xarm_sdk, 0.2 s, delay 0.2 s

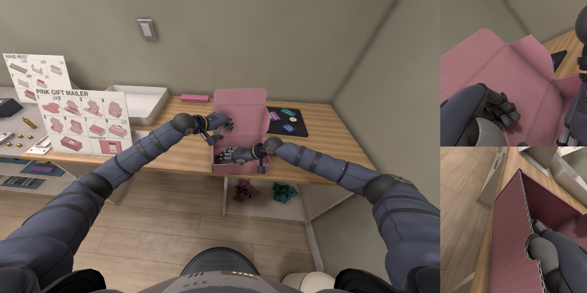R 516 -82 781, 4 7 -100, 36 93 8, 30, tips 56 104 74, 27 143 97, 4 154 101, -18 145 98, -40 123 85. L 591 -24 938, 28 -30 -91, -62 67 -40, 31, tips 15 -24 124, 21 -70 126, 4 -71 126, -13 -70 122, -27 -71 109. Base. Head 0 49. Camera 125 1 1374, 66 0 -75, 0 -100 0
right.set_servo_cartesian([516.1, -81.7, 781.2, 175.6, 0.9, 158.8])
right.set_gripper_position(264)
right.move_thumb(55.8, 103.7, 74.3)
right.move_index(26.7, 143.2, 96.5)
right.move_middle(3.8, 153.7, 101.4)
right.move_ring(-17.8, 144.8, 97.5)
right.move_little(-39.9, 122.9, 84.9)
left.set_servo_cartesian([590.6, -23.9, 938.1, -156.2, 0.1, -137.3])
left.set_gripper_position(278)
left.move_thumb(14.6, -24.0, 124.0)
left.move_index(21.0, -70.1, 125.6)
left.move_middle(4.1, -70.7, 125.5)
left.move_ring(-12.6, -69.9, 121.6)
left.move_little(-27.2, -70.8, 109.4)
base.move(0.0, 0.0, 0.0)
head.move(-0.1, 48.6)

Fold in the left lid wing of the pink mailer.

right.set_servo_cartesian([514.5, -88.4, 766.5, 180.0, -0.2, 158.3])
right.set_gripper_position(132)
right.move_thumb(55.5, 103.8, 73.8)
right.move_index(26.8, 143.2, 96.6)
right.move_middle(1.0, 126.4, 122.8)
right.move_ring(-17.9, 144.2, 97.7)
right.move_little(-39.9, 122.8, 85.0)
left.set_servo_cartesian([556.9, 1.6, 934.9, -158.5, 0.1, -137.5])
left.set_gripper_position(273)
left.move_thumb(14.7, -23.9, 124.0)
left.move_index(20.9, -70.7, 125.6)
left.move_middle(4.1, -70.2, 125.6)
left.move_ring(-12.5, -70.5, 121.5)
left.move_little(-27.6, -72.9, 109.5)
